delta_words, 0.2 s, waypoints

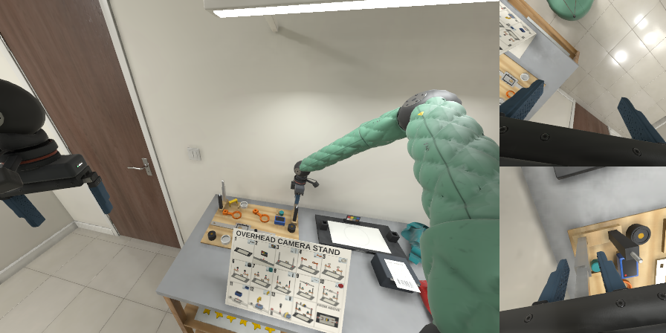R 279 661 755, 0 100 0, -22 0 -98, 42. L -369 260 252, 0 100 0, -96 0 -29, 110. Base. Camera 797, 0 50 86, 100 0 0

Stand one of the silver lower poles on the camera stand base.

R right 1 down 3 near 1 tipaway 0 close 40 L near 1 tipaway 0 B500500500
